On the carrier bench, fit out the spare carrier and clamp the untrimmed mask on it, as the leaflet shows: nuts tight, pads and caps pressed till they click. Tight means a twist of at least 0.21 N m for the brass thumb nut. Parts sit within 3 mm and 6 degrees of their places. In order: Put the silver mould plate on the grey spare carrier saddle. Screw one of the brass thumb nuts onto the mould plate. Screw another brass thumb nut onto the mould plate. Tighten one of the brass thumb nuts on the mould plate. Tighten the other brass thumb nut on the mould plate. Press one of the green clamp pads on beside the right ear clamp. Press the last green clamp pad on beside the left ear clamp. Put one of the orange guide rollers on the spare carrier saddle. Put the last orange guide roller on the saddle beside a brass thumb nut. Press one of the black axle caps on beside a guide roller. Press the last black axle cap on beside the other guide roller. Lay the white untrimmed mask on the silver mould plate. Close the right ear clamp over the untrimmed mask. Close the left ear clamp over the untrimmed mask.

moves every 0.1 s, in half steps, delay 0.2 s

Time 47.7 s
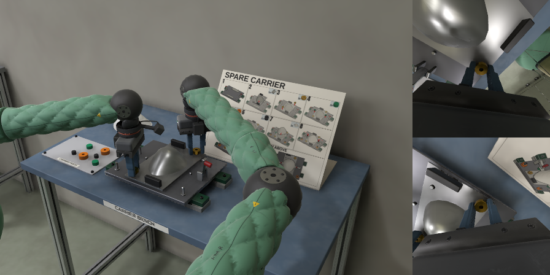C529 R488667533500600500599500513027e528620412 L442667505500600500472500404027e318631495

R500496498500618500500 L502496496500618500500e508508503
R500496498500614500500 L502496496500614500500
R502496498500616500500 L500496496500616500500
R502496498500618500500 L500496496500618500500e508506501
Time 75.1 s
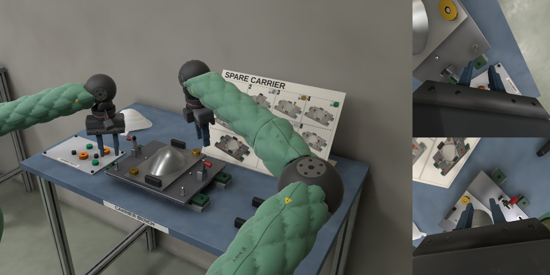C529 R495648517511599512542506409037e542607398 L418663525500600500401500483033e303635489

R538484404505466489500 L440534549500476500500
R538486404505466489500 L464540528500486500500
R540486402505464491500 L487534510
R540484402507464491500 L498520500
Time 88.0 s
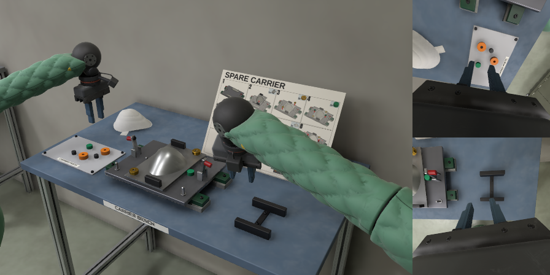C529 R518640458514592537593500464037e585607337 L399651560500600500447500415032e301627487

L468584518
L481580508
L496558500
L498540498
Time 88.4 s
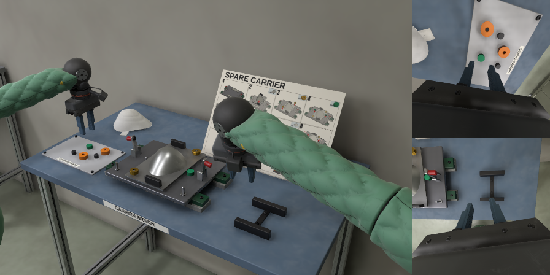C529 R518640458514592537593500464037e585608337 L391667565500600500447500415032e295633485

L500518496
hold
L500496498
hold
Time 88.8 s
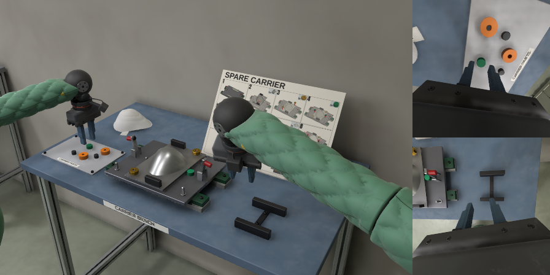C529 R518640458514592537593500464037e585608337 L391673565500600500447500415032e294635485

hold
hold
L502494496
hold
L502494496
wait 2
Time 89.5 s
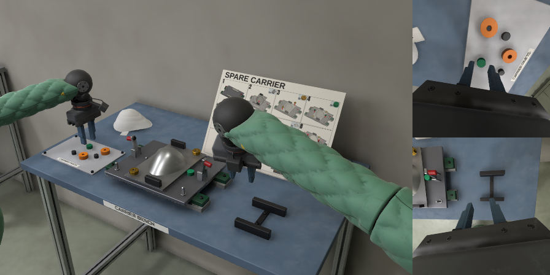C529 R518640458514592537593500464037e585608337 L391673565500600500447500415032e295635485

L500496498
L500500498
L500508498
L500514498
L500518498
L500516496
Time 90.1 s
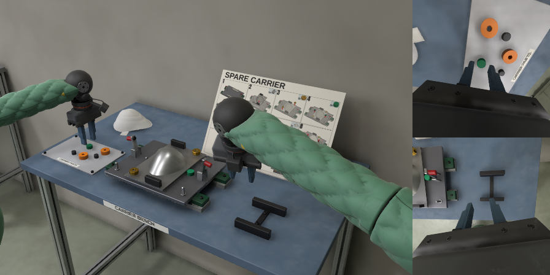C529 R518640458514592537593500464037e585608337 L391675565500600500447500415032e295635485

L500512496
L500504496
L500500498
hold
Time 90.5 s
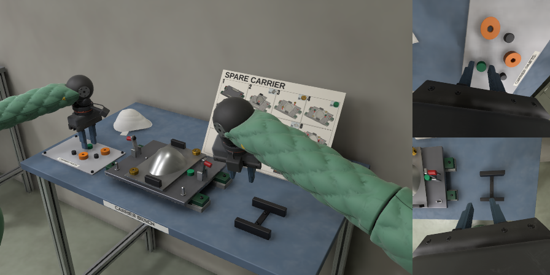C529 R518640458514592537593500464037e585608337 L391678565500600500447500415032e294636484

L500496498500500500483
hold
hold
hold
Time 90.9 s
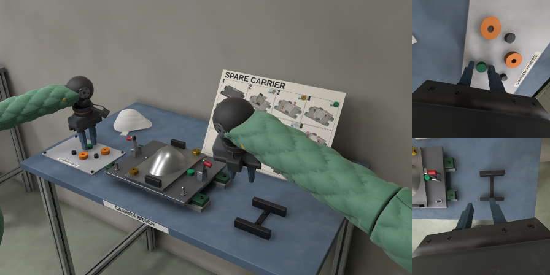C529 R518640458514592537593500464037e585608337 L391679565500600500447500415031e294636485

hold
hold
L500496496500500500493
L500496496500500500504
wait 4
L500476498
L504456497e517486508
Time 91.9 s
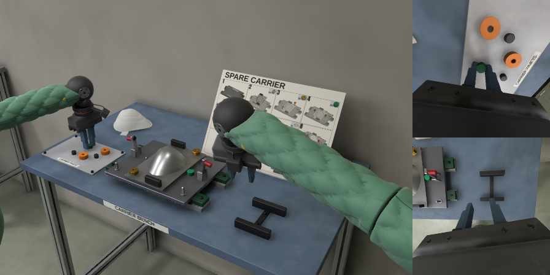C529 R518640458514592537593500464037e585608337 L391679565500600500447500415020e294637484

L513430490e525478513
L527418479e529476514
L548418468
L568428456
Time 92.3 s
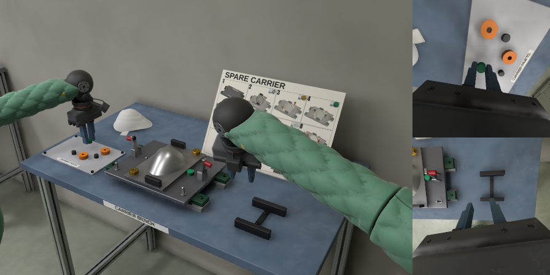C529 R518640458514592537593500464037e585607337 L393669564500600500447500415020e296632485

L583440448
L586454442
L588460442
L590460443
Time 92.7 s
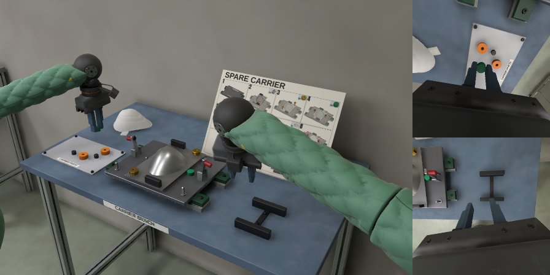C529 R518640458514592537593500464037e585608337 L405657557500600500447500415020e302629488

L592460443e568482524
L590462441
L594468439
L592486441
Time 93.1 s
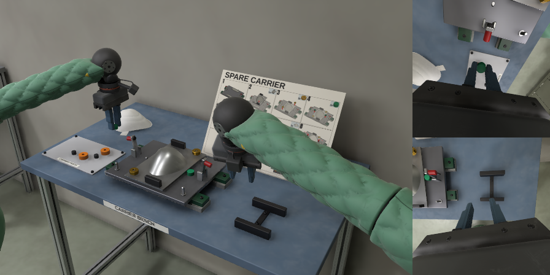C529 R518640458514592537593500464037e585607337 L426648545500600500447500415020e316625493

L583520448
L568552454
L542576469e531526510
L520576484
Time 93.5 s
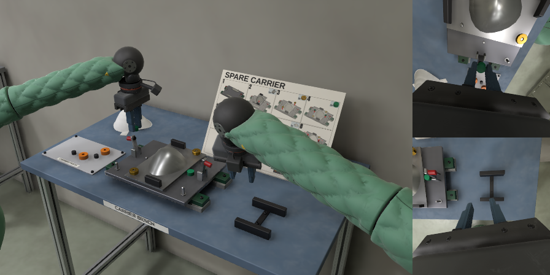C529 R518640458514592537593500464037e585607337 L444649533500600500447500415020e327626497

L507564493
L502542496
L500518498
L500504498
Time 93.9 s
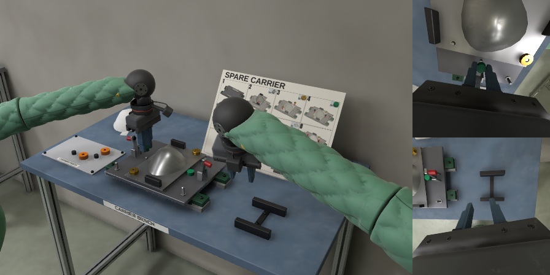C529 R518640458514592537593500464037e584607337 L448664531500600500447500415020e327630497

hold
hold
hold
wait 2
L499496496
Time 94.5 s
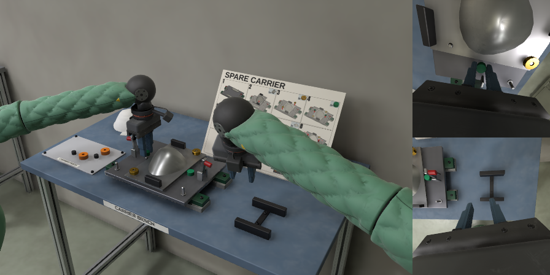C529 R518640458514592537593500464037e585607337 L448666531500600500447500415021e327631497

hold
hold
L500498498
hold
hold
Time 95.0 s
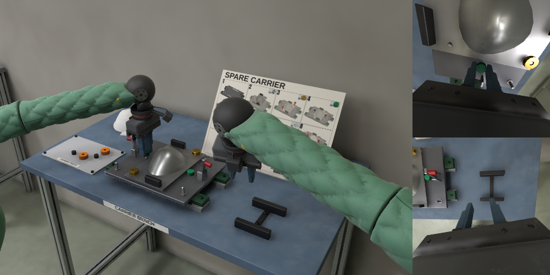C529 R518640458514592537593500464037e585607337 L448666531500600500447500415021e327631497

L500500498
L500502498
L500506498
L500506498
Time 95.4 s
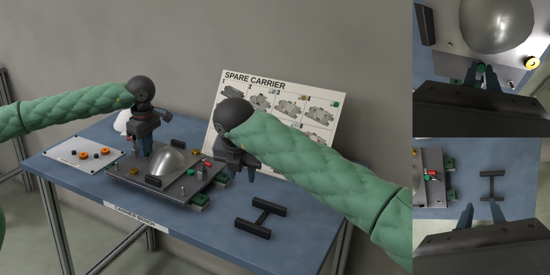C529 R518640458514592537593500464037e585607337 L448667531500600500447500415021e327631497

L500506498
L500504498
L500506496
L500504496
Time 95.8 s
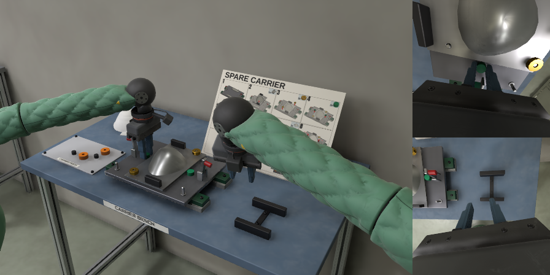C529 R518640458514592537593500464037e585607337 L448669531500600500447500415021e327632497

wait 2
L500502498
L500508498
L500512498
L500514498
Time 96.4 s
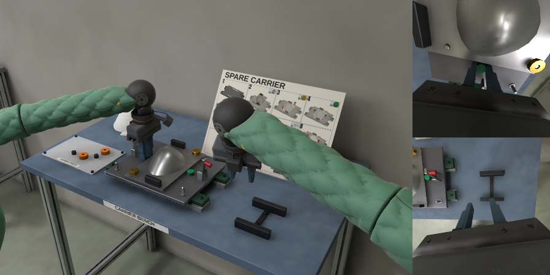C529 R518640458514592537593500464037e585607337 L448670531500600500447500415021e327632497

L500516498
L500514498500500500490
hold
hold
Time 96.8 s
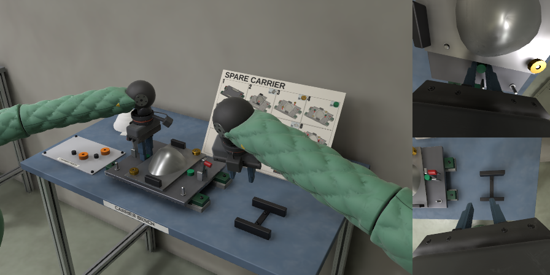C529 R518640458514592537593500464037e584608338 L447670531500600500447500415021e327633497

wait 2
L500506498
L500500498500500500511
hold
L500498496
hold
L500492496
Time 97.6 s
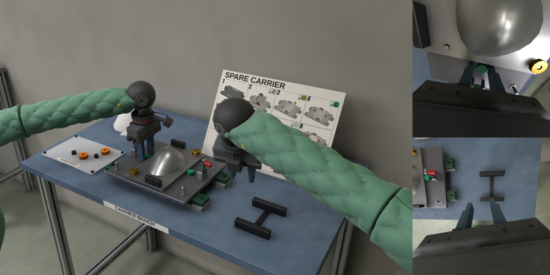C529 R518641459514592537593500464037e584608338 L448671531500600500447500415032e327633497

L500486496500494498500
L502480498502486496500
L502470498503478494500
L500460498503472494500
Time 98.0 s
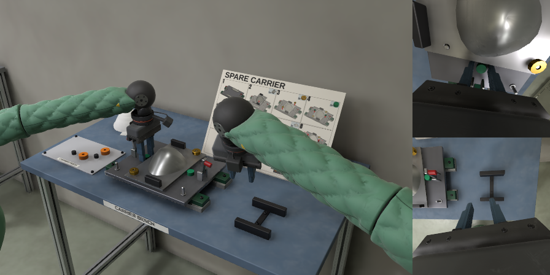C529 R518640458514592537593500464037e585607337 L448670531501600500448500415032e326633497

L498454500503466492500
L498454502505462491500
L496458503505462491500
L494462503505462493500
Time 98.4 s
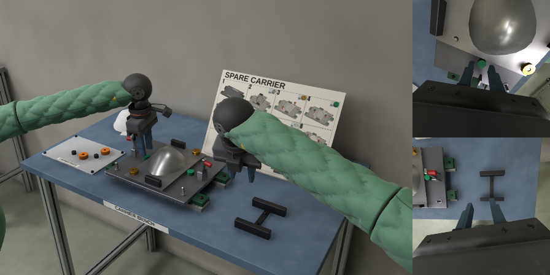C529 R518640458514592537593500464037e585607337 L447663531505600502465504406032e325631497

L491464507503464492500e494486497
L487464508503464490511e492488497
L483466508505462491500
L483472508505462493500
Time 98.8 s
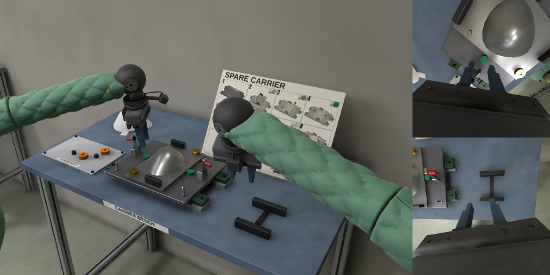C529 R518641458514592537593500464037e585608337 L446655533510599508495509400032e321627495

L483474510505462493500
L478476513503464490500
L474478515503462490500
L472482515505462491500
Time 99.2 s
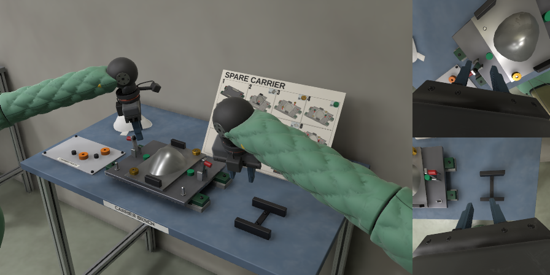C529 R518640458514592537593500464037e585607337 L443650535513598514519511402043e318626494

L472484515505464493500
L470486518505464493500
L468490518505464493500
L463494520505462491500
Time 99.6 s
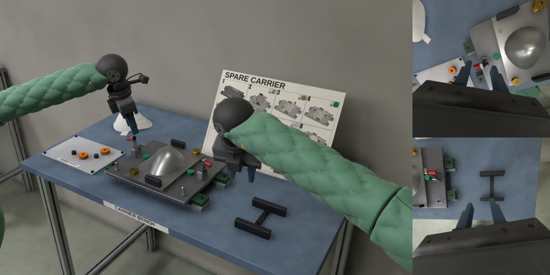C529 R518640458514592537593500464037e585607337 L436647539515597521548511413043e311627492

L461494521503462490500
L461496521503464490500e481500492
L461498521505464493500
L461500521505462493500
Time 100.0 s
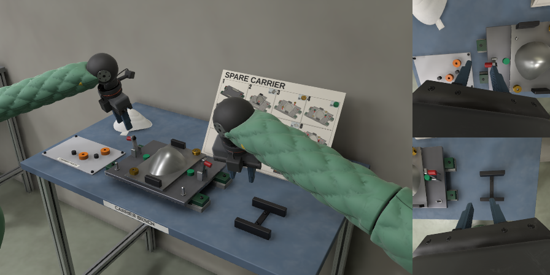C529 R518640458514592537593500464037e585607337 L429646544514595527570509430043e304627489

L465504520505462493500
L466508518503464490500
L468510516505464491500
L470510514505462493500
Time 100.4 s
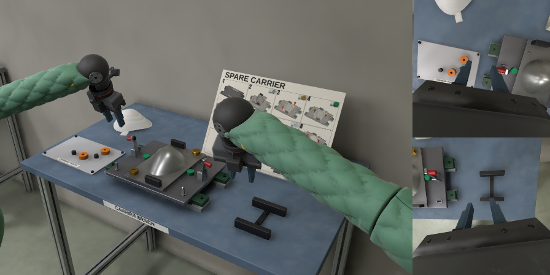C529 R518640458514592537593500464037e585608337 L421647549512593534587507451043e299628487

L472512513505462493500
L474520513503466492500
L468542516503474494500
L464564518502486496500
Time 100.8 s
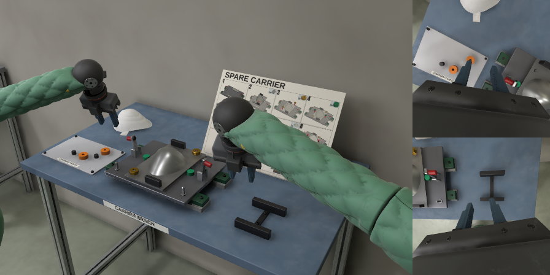C529 R518640458514592537593500464037e585608337 L414650553508592539597502476043e296630485

L470578512e479524489
L483580506e491520495
L494562501500500500500
L500542498
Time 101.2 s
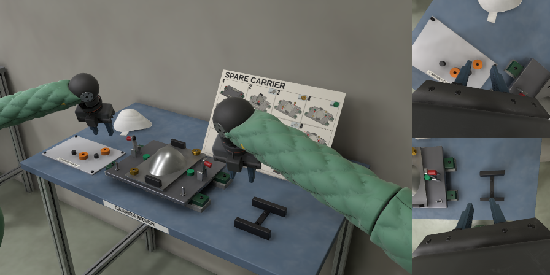C529 R518640458514592537593500464037e585607337 L408665556506591541599500485043e290634482

L502518496
hold
hold
hold
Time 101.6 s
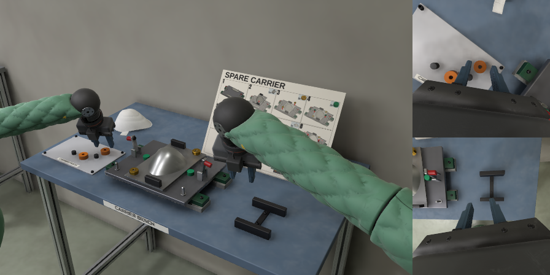C529 R518640458514592537593500464037e585608337 L408673556506591541599500485043e290636482

L500504498
L500512498
L498518498
L498516498
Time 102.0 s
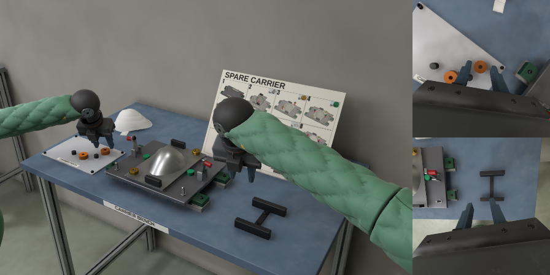C529 R518640458514592537593500464037e585608337 L408674556506591541599500485043e290636482

L500512498
L500506498
L500502496
hold
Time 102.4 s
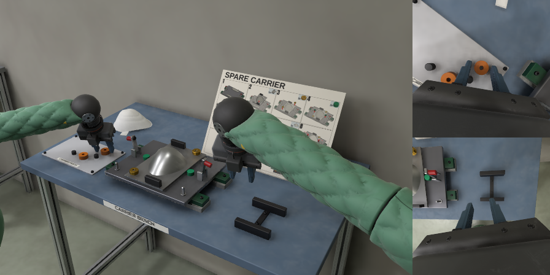C529 R518640458514592537593500464037e585608337 L407678556506591541599500485043e289637481

hold
L500496498500500500479
hold
hold
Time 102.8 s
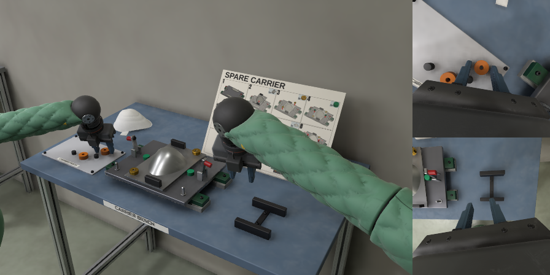C529 R518640458514592537593500464037e585608337 L407678556506591541599500485041e289638481

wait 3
L500478498500502500500
L500456498500504500500
L502428496500508500500
L505408495500512500500
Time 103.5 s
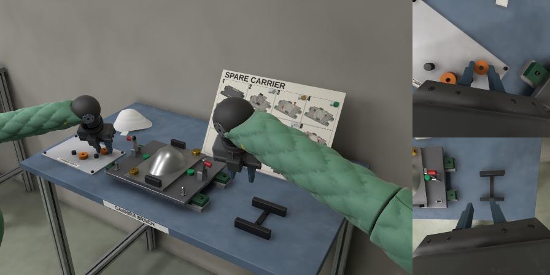C529 R518640458514592537593500464037e585608337 L407677556507591540599500485031e289637481

L509394489502516500500e519474510
L517392480500518502500e525468513
L535406462500520500500e530472516
L553426446500520500500
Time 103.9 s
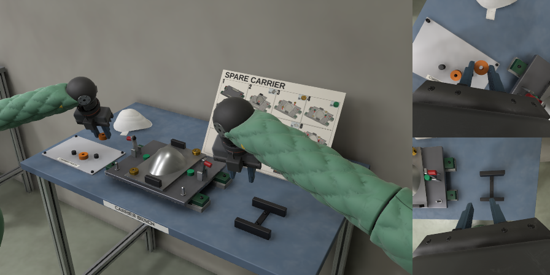C529 R518640458514592537593500464037e585607337 L409658555510591540597500475031e291631482

L569456432500520500500
L576482423500518500500
L579502415500518500500
L577510419500516500500e549500524
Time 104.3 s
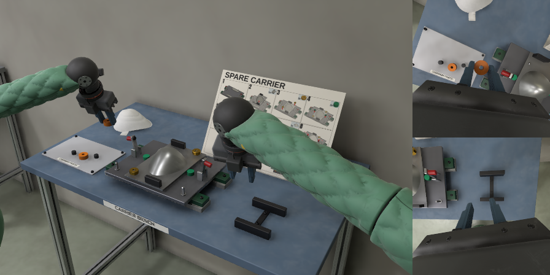C529 R518640458514592537593500464037e585608337 L420645544516591538592500462031e297629486

L579514417500516500500e553498525
L579514417500514500500e555498525
L579514415500516500500e561502526
L578512419500516500500e563504526
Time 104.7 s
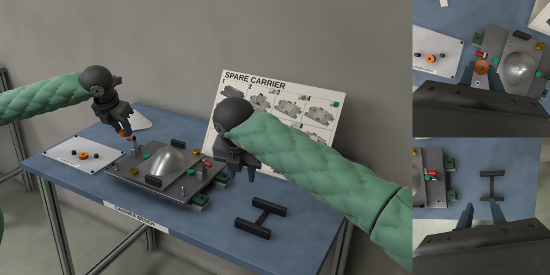C529 R518641458514592537593500464037e585608337 L436648527520591536587500452031e306628490

L577514419498516500500e570502525
L577514417498514500500
L579514417500514500500
L581512417500516500500
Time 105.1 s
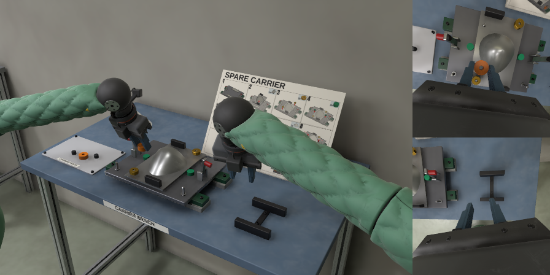C529 R518641458514592537593500464037e584608337 L452652511523591534582500442031e318627494

L577512419500516500500e582500520
L575514419500516498500
L572514424500514498500
L562518435500512500500
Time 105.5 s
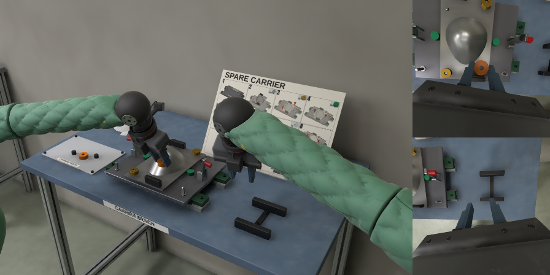C529 R518640458514592537593500464037e584607338 L469655495527591531575501434031e334627498

L542520457500508500500
L519522476
L503516490
hold
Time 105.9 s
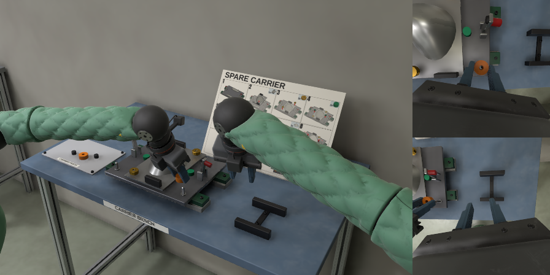C529 R518641458514592537593500464037e584608338 L479659484529591529570501429031e343628500

hold
hold
hold
L498500498
L498504498
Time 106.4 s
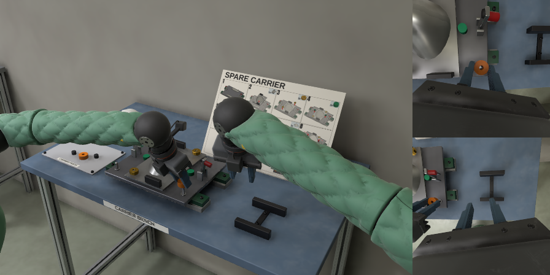C529 R518640458514592537593500464037e584608337 L480661483529591529570500429031e344630500

L498506498
L498508498
L498508498
L500508498
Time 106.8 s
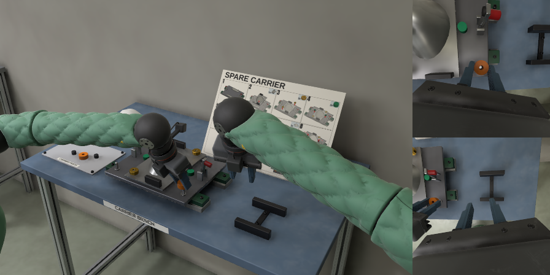C529 R518640458514592537593500464037e584608337 L480663483529591529570500429031e344630500

L500508498
L500508498
L498508498
L498508498
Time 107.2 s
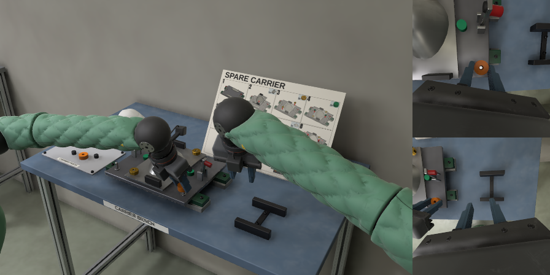C529 R518640458514592537593500464037e584608337 L480665483529591529570500429031e344631500

L500510498e504504500
L500510498
L500508498
L498506498
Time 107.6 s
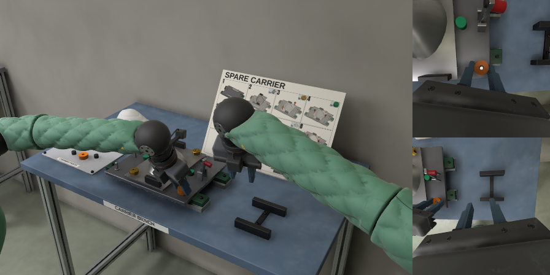C529 R518641458514592537593500464037e584608337 L480668483529591529570500429031e343632500

L498504498
hold
hold
L500498498500500500500
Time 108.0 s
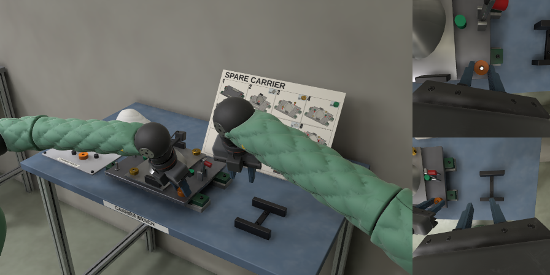C529 R518641458514592537593500464037e584608337 L480669483530591529570500429031e343632500

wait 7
L498496498500500500511
hold
hold
L500498498
L500494498
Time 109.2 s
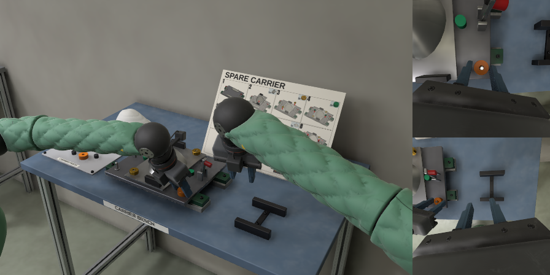C529 R518640458514592537593500464037e584608337 L480668483530591529570500429042e343633500

L498482498
L494464501500498500500
L480444514500496500500
L462436528500494500500
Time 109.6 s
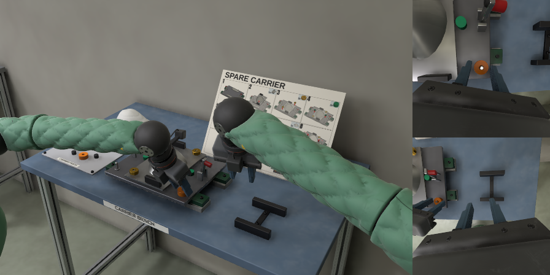C529 R518640458514592537593500464037e584608337 L479667483530591529570500429042e343632500

L438454543500492500500
L423476555500492502500e425502487
L414492562500492500500e414506481
L414500564500494500500e414508477
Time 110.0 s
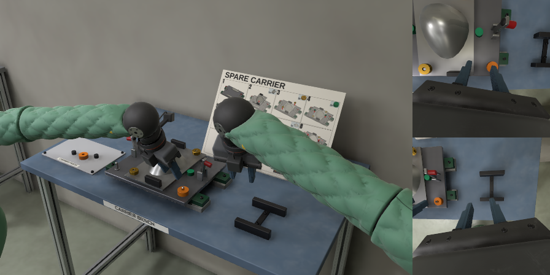C529 R518640458514592537593500464037e584608337 L468657492528591530574500433042e331629498

L412504564500494500500
L414504562500494500500
L412504562500494500500
L414504562500494502500
